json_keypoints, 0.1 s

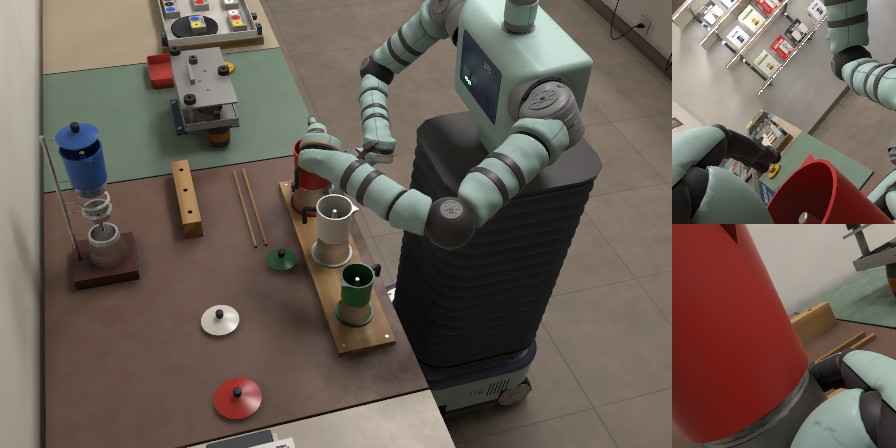R 459 -21 53, 62 73 -29, 77 -64 0, 76, tips 13 -4 105, 17 84 105, 3 85 106. L 455 -6 188, -7 -40 -91, 16 90 -41, 81, tips 13 16 99, 17 -93 102, 3 -95 102. Base. Camera 801 1167 1177, -23 -67 -70, -96 28 4
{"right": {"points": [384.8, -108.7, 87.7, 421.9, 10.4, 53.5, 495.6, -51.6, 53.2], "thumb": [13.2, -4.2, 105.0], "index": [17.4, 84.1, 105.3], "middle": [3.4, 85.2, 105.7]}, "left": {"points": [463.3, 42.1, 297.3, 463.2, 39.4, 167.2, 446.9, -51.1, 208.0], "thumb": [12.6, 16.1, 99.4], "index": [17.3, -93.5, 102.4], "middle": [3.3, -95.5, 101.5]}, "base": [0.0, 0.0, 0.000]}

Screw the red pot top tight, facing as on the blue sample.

{"right": {"points": [384.2, -108.8, 84.4, 427.2, 5.4, 50.1, 489.3, -47.0, 49.7], "thumb": [13.9, 35.3, 104.4], "index": [16.5, 62.2, 107.2], "middle": [3.4, 70.7, 105.5]}, "left": {"points": [463.4, 42.2, 297.2, 463.3, 39.5, 167.2, 447.0, -51.0, 207.9], "thumb": [12.5, 16.3, 99.3], "index": [17.3, -95.5, 100.3], "middle": [3.3, -95.4, 101.6]}, "base": [0.1, 0.1, 0.000]}
